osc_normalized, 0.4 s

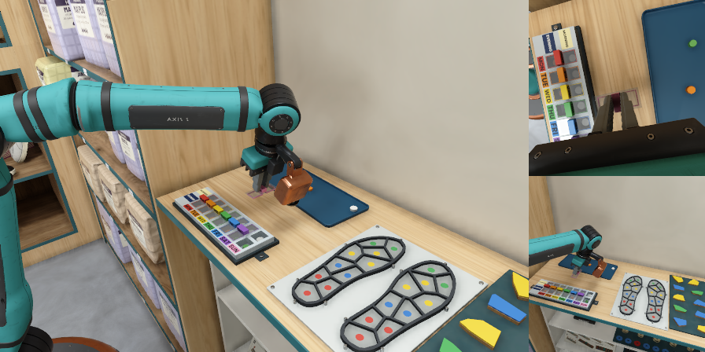R 699 -124 71, -4 38 -92, 99 12 1, 13. Camera 327 -867 523, 41 79 -46, 87 -49 -7

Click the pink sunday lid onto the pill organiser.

[-0.359, -0.459, -0.023, 0.000, 0.000, 0.000, 0.99]
